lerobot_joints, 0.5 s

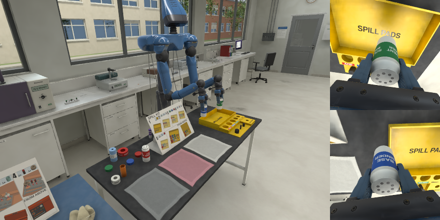R joints -22 3 118 -3 -110 11, 448 -80 188, 20 3 -98, -16 99 0, 52. L joints -11 6 116 -3 -110 10, 484 148 193, 20 0 -98, 0 100 0, 53. Torso joints 817. Base. Camera 1233 -1433 832, -63 67 -39, 74 67 -3
{"right_j1.pos": -21.7, "right_j2.pos": 3.4, "right_j3.pos": 118.3, "right_j4.pos": -2.7, "right_j5.pos": -110.1, "right_j6.pos": 11.2, "right_grip.pos": 56, "left_j1.pos": -10.7, "left_j2.pos": 6.3, "left_j3.pos": 115.6, "left_j4.pos": -2.6, "left_j5.pos": -110.4, "left_j6.pos": 9.8, "left_grip.pos": 56, "t1.pos": 817.2, "forward.pos": 0.0, "left.pos": 0.0, "turn_left.pos": 0.0}

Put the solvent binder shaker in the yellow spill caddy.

{"right_j1.pos": -19.2, "right_j2.pos": 14.6, "right_j3.pos": 103.1, "right_j4.pos": -2.2, "right_j5.pos": -105.6, "right_j6.pos": 10.1, "right_grip.pos": 49, "left_j1.pos": -9.7, "left_j2.pos": 19.9, "left_j3.pos": 93.0, "left_j4.pos": -2.3, "left_j5.pos": -101.2, "left_j6.pos": 9.2, "left_grip.pos": 49, "t1.pos": 817.4, "forward.pos": 0.2, "left.pos": 0.0, "turn_left.pos": 0.0}
